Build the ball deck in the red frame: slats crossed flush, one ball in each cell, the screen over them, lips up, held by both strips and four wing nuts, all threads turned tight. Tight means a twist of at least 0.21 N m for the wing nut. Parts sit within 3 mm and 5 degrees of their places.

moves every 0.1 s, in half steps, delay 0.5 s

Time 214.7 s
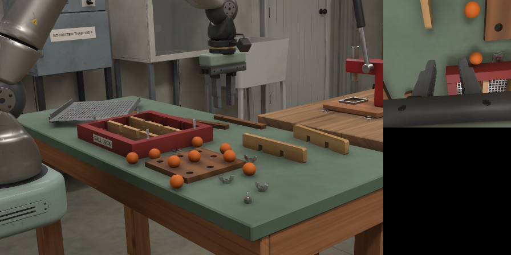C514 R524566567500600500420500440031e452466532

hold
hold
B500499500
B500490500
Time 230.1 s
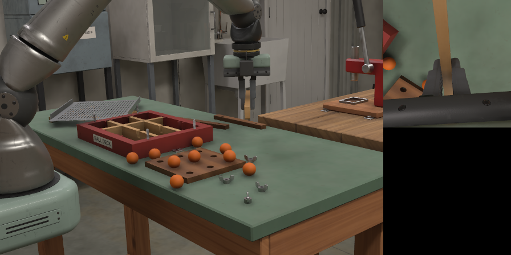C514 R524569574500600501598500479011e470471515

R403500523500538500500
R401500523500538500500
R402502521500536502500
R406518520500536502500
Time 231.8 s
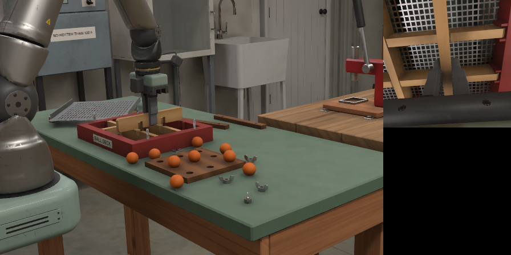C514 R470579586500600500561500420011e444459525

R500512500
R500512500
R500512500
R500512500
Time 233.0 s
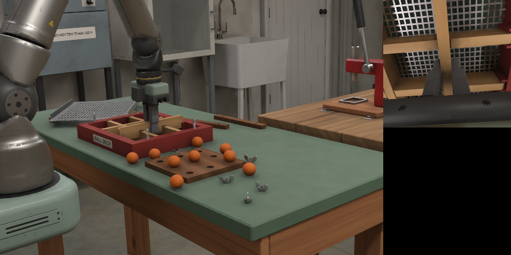C514 R471586587500600500561500421011e447462528

R500510500e509504502
R500508500e508502500
Re504502501
hold
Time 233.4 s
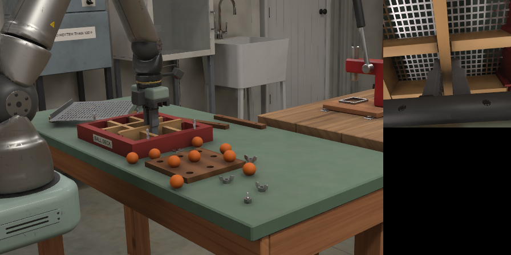C514 R471589587500600500561500420011e448463530

hold
R500500500
hold
hold
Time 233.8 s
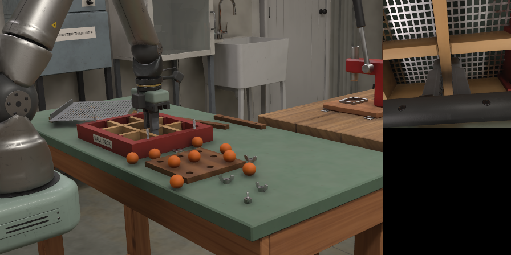C514 R471590587500600500561500420011e449464530

hold
R500500500500500500519
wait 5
R500482500
R500458500
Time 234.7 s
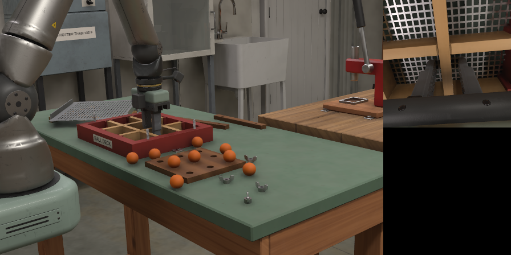C514 R471590587500600500561500420030e449463530

R503434497500496500500
R509420494500486500514
R525432484500464500500
R540456477500442500500
R548482474498432500500
R548494474500432500500
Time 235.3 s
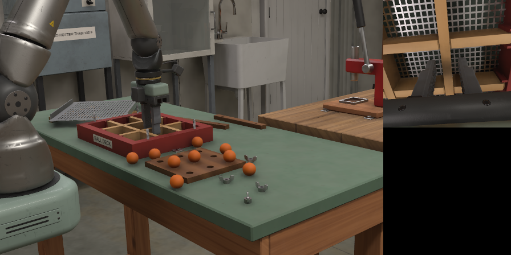C514 R471579586500600500563500422030e445460526

R550500473500432500500
R550500473500432500500
R548500474500430500500
R547500472500430498500
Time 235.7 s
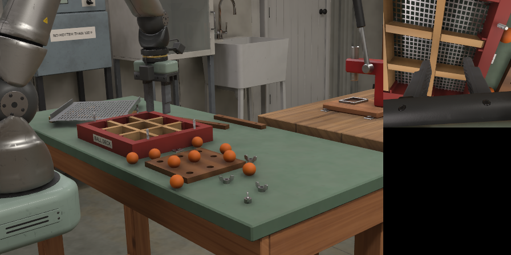C514 R478570582500600500586500450044e445457518

R545500472500432498500
R544500474500436500500
R535502480500450500500
R524502487500466500500
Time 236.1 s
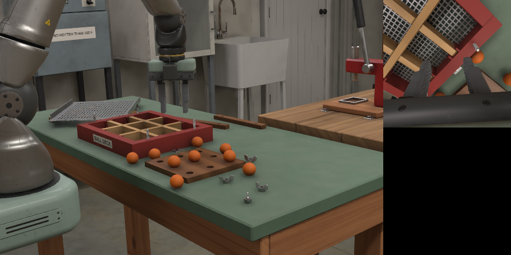C514 R489570576499600500600501500044e451459513

R511500496500484500500
R504500499
hold
hold
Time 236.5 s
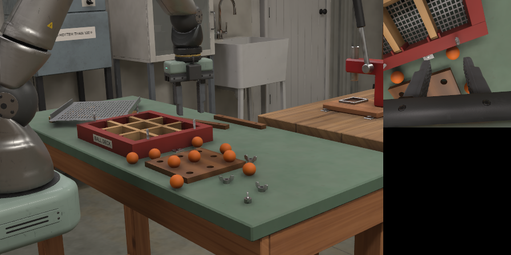C514 R499571570500600500588500547044e457460509

R500520500
R500544500
R500566500
R500576500
R500566500e536528515
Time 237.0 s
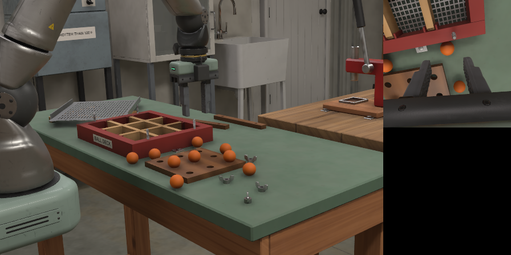C514 R500571570500600500586500551044e458461508

R500546500
R500524500
R500510500
hold
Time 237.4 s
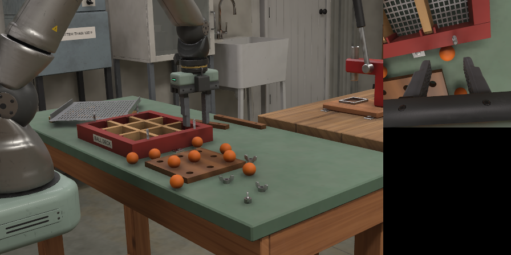C514 R500581570500600500586500551044e464465512

hold
R500500502500498500474
hold
R500500500
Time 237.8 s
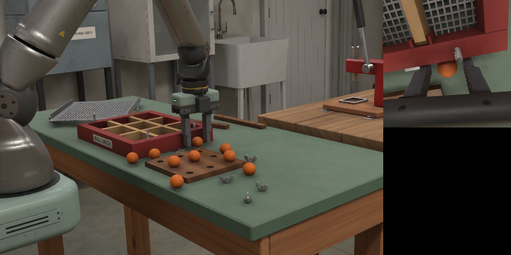C514 R500590570500600500586500551044e468468513

hold
hold
hold
R500476500500500500490
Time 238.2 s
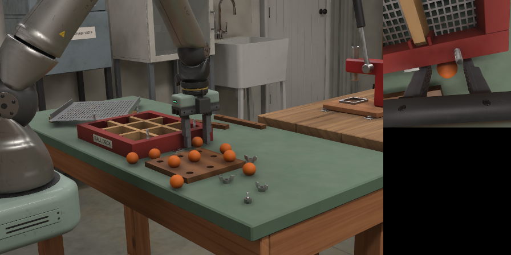C514 R500590570500600500586500552029e468469513

R500448500
R498422500500502500500
R496410509500504500500
R478432533500516500500
R459466560500530500500
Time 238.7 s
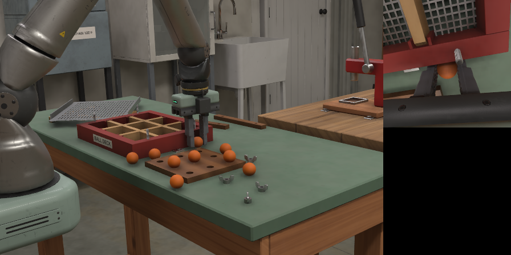C514 R500590570499600500586500552026e467468513

R450488574498536500500
R449496576500536500500
R449502576500536500500
R449500576500538500500
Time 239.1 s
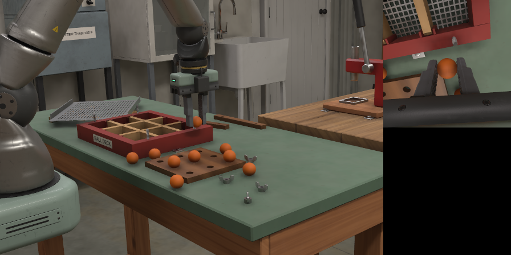C514 R499573572500600501587499549026e458461510

R449500576500538500500
R451500576502536500500
R451502576502536500500
R448506574500536502500
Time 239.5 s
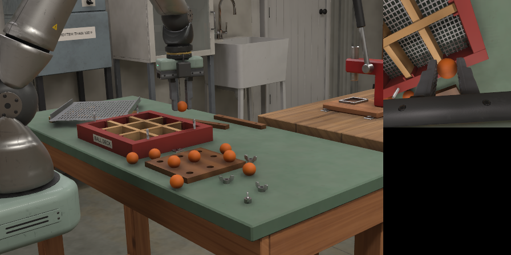C514 R487570590500600500598500521026e455463520

R448518574500536502500
R454532571500536500500
R463556555502528500500
R477574536502518500500
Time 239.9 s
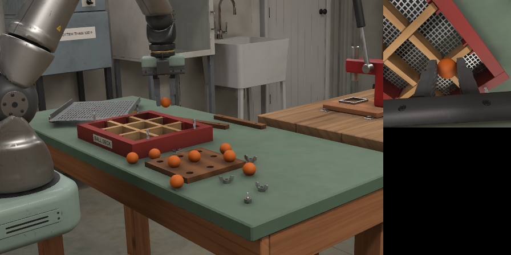C514 R476570606500600500600500492026e452466532

R489566517
R497548505
R500526500
R500510500500500500511
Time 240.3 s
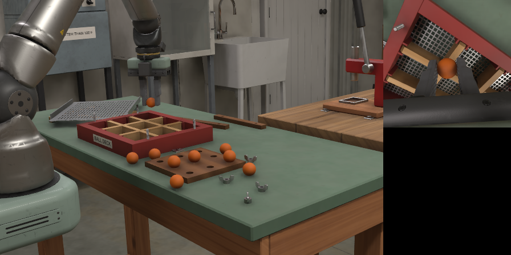C514 R466575620500600500595500469026e450473545

R500502500
hold
hold
hold
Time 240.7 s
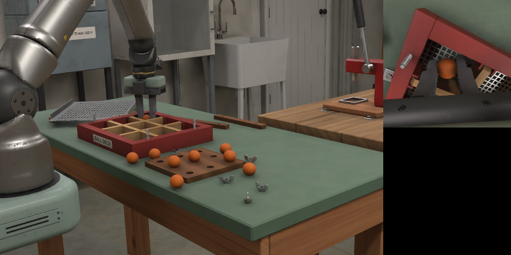C514 R464588623500600500593500464026e451478550

hold
R500478500
R499454496
R503430483500496500500e494466462
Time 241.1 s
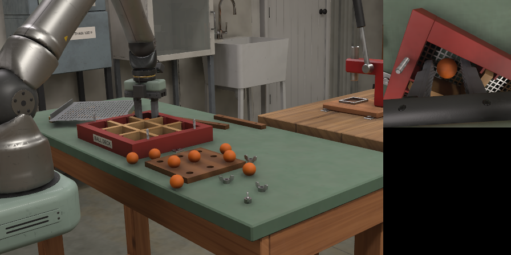C514 R464589623500600500593500464037e451478550

R505422464500490500507e495456448
R509438437500482500500
R512462414498474500500
R516484401498470500500
R515496397500470500500
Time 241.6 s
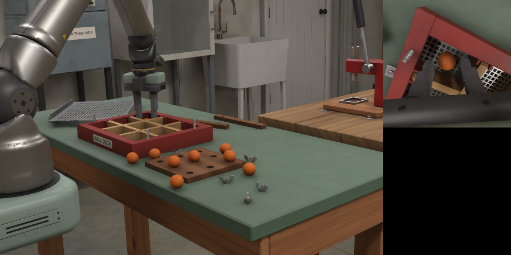C514 R464580622500600501594500465037e450474546

R513500397500470500500
R513500397498470500500
R513500397498470500500
R515500399500470500500
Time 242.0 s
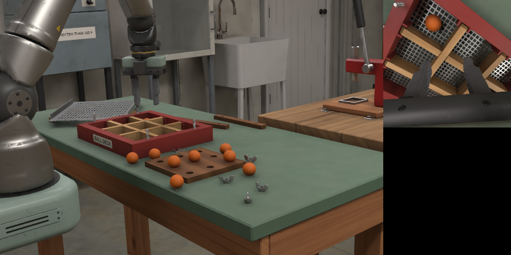C514 R467570605500600500598500482044e448463530

R515500397500470500500
R515500397498470500500
R513500399498470500500
R513500405500472500500
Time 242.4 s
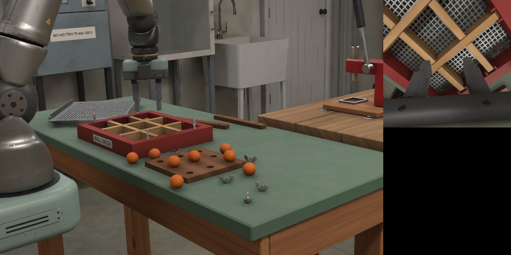C514 R470571582500600500600500505044e443456516

R511500424500478500500
R507500447498486500500
R504500472498492500500
hold
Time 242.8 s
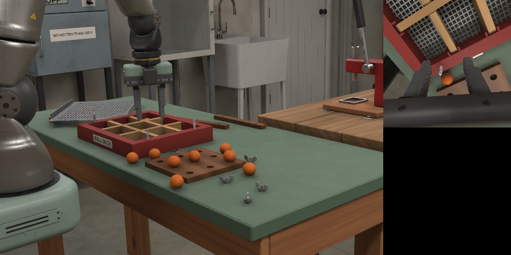C514 R473571559500600500596500528044e435451504

hold
hold
R500520500
R500544502
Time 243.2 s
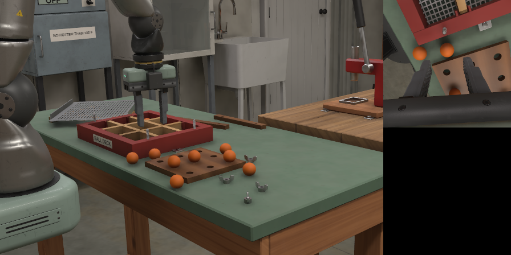C514 R474570547500600500592500540044e429449500

R502566502
R500576500
R500566500
R498546500
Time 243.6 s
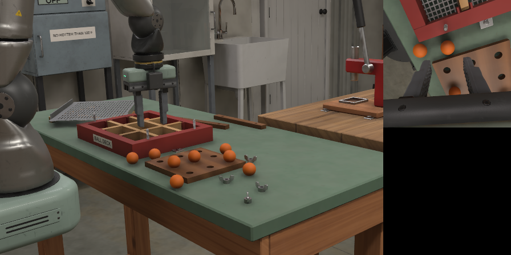C514 R474572547500600500592500540044e431450500

R498524498
hold
R500502500
R500500502500500500474
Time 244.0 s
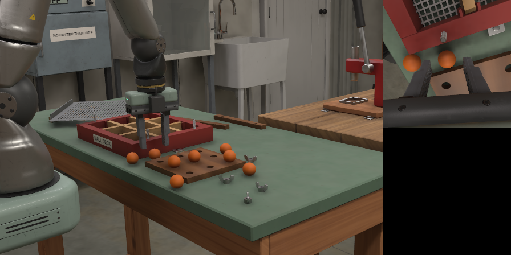C514 R475588547499600500592501540044e445454505

hold
hold
hold
hold
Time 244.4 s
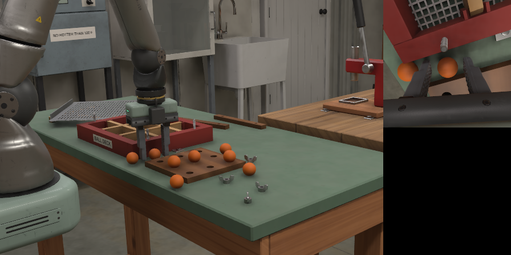C514 R474590547500600500592500540042e447455507

hold
R500482500
R500460500
R500436500
R497422505500504500500
R483430526500522500500
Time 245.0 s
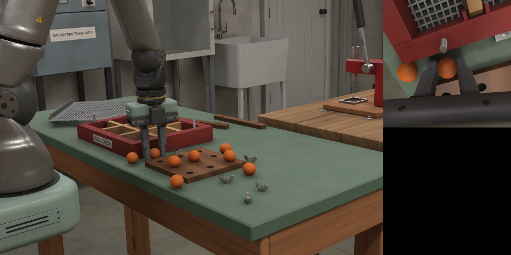C514 R475590547500600500592500540026e447455507

R468450552500542500500
R458474570500556500500
R453490577500562500500
R453500577500562502500
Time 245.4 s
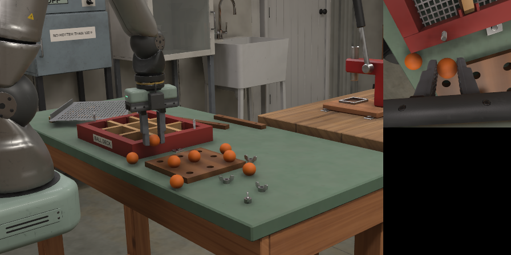C514 R474575548500600500593500536026e435451502

R456502573500558502500
R465500556500546500500
R475500538502532500500
R489500517502516500500
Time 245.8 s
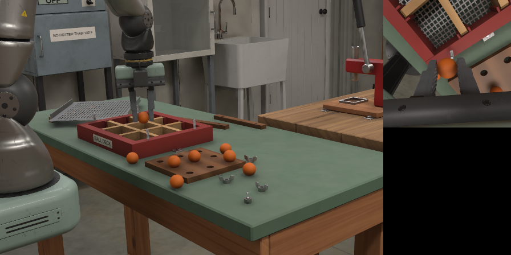C514 R466570561501600500600499500026e431450505

R499500506500506500500
R500500502
hold
B500501500
